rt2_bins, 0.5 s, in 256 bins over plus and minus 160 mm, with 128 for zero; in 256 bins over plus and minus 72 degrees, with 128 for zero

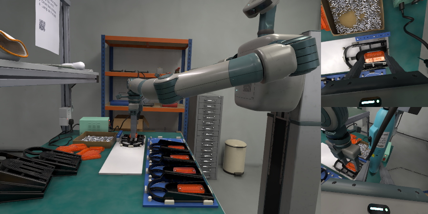R 622 -307 179, 77 29 -58, 35 -94 0, 36. L 630 -164 42, -1 0 -100, 1 -100 0, 76. Base. Camera 531 885 328, -4 -99 -13, -100 3 4

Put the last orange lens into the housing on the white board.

0 128 128 128 128 128 128 204 128 128 121 128 128 128 112 128 128 128
